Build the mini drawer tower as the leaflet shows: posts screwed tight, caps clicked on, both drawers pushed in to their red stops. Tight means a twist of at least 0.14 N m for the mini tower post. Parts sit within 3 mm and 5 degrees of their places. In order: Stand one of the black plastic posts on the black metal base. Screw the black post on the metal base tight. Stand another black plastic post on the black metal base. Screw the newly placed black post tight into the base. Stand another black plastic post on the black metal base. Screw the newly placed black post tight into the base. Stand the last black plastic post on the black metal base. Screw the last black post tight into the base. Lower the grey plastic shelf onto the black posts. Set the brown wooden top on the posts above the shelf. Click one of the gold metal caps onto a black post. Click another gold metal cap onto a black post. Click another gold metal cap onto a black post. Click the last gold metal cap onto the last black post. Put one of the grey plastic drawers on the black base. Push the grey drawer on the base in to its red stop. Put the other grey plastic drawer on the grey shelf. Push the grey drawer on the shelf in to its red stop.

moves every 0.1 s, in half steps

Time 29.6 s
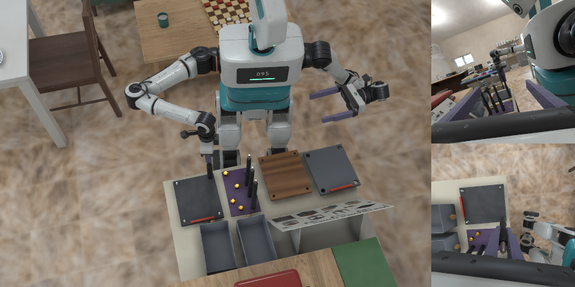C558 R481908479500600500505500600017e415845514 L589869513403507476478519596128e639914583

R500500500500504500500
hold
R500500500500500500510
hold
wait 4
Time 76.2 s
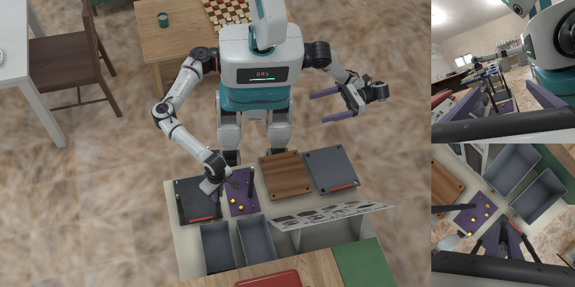C558 R490907436500600500424500435017e442848493 L589869513403507476478519596128e639914582

R500500500500612500500
R499500501500612500500
R499500501500612500500e496492504
R500500500500612500500
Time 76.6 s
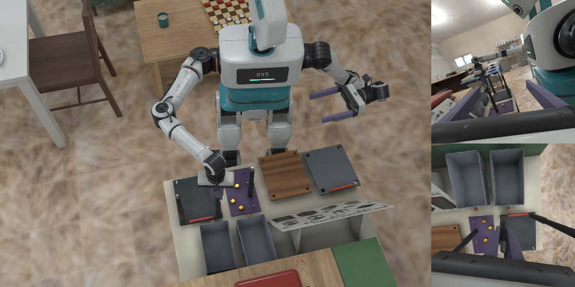C558 R490907436500600500401500515017e442847493 L589869513403507476478519596128e639915582

R499500499500612500500
R500500500500610500500
R499500501500610500500
R499500501500612500500
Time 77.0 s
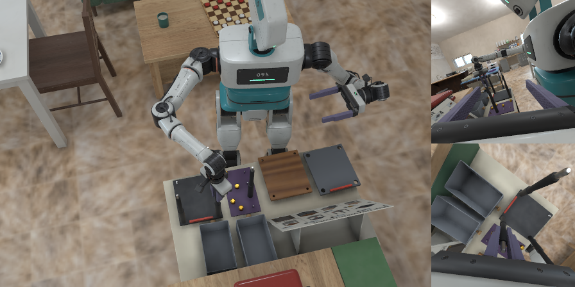C558 R490907436500600500445500584017e442847493 L589869513403507476478519596128e640915582

R500500500500612500500
R500500500500612500500
R499500501500612500500
R499500501500604500500
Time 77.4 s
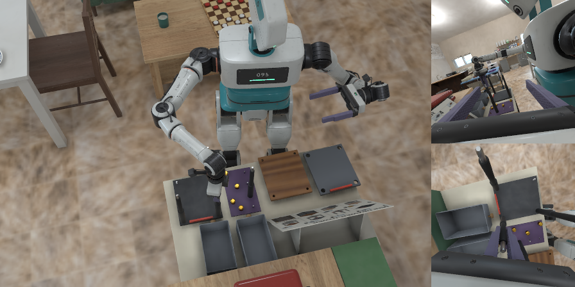C558 R490907435500600500526500596017e442847493 L589869513403507476478519596128e640915582

R499500501500564500500
R499500501500522500500
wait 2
R499500501500500500510
hold
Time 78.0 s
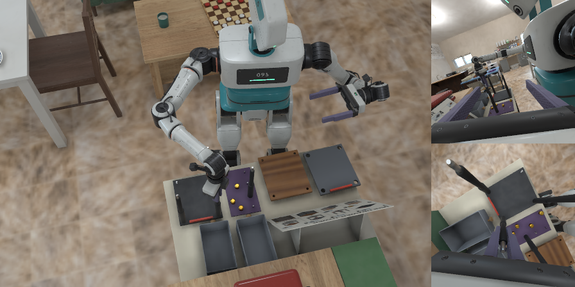C558 R490907435500600500545500590017e442847493 L589869513403507476478519596128e640915582

hold
hold
R501500499500490500500
R501500499500452500500
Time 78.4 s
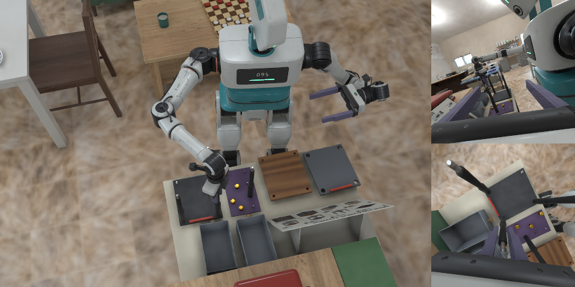C558 R490907436500600500544500590027e442847493 L589869513403507476478519596128e640915582

R500500500500410500500
R500500500500390500500
R500500500500388500500
R501502501500388500500
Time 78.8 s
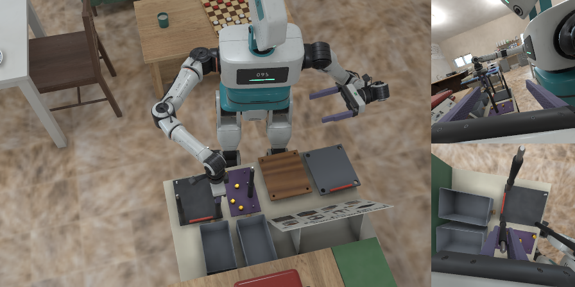C558 R490907436500600500479500598027e442847493 L589869513403507476478519596128e640915582

R500502500500386500500
R500500500499386499500
R500498500499388499500
R500500500500388500500
